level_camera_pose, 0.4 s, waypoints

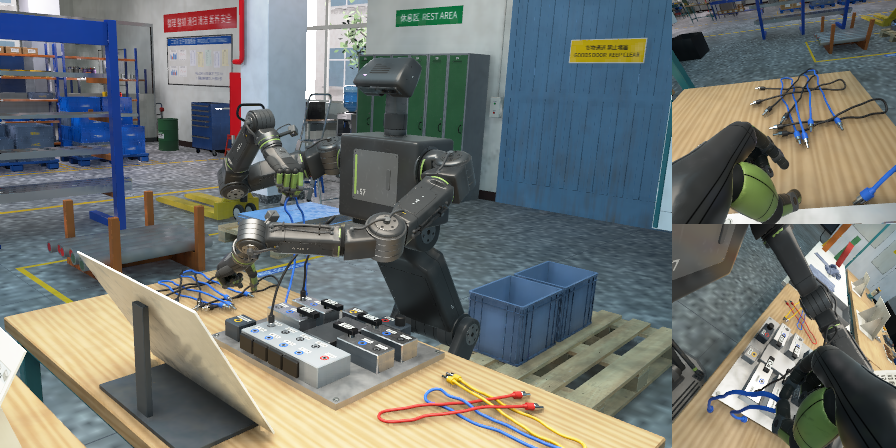R -115 306 1604, 1 100 0, 70 0 -71, 0, tips 17 38 107, 19 51 109, 7 45 62, -10 43 56, -22 42 51. L -210 502 1458, 25 87 42, 87 -1 -50, 15, tips 15 -26 124, 15 -68 125, 6 -43 74, -10 -40 66, -21 -39 60. Base. Camera 612, 1 23 97, 100 -3 0
R471577651501600500570500429000t500500500i500500500m500500500r500500500l500500500 L448625614525587542587499450015t500500500i500500500m500500500r500500500l500500500 B500500500

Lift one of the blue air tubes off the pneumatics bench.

R471576651500600500570500429000t502511494i502489493 L449627616523591534585498447015 B501499500
